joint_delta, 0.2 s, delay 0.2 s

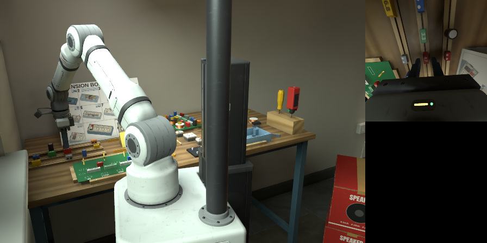R joints 60 46 84 0 50 -73, 367 -537 56, -1 1 -100, 22 -98 -1, 29. Torso joints 493. Base. Camera 142 766 544, -21 -93 -31, -97 23 -2

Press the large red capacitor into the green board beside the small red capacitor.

R501502502501495499500 B500500500
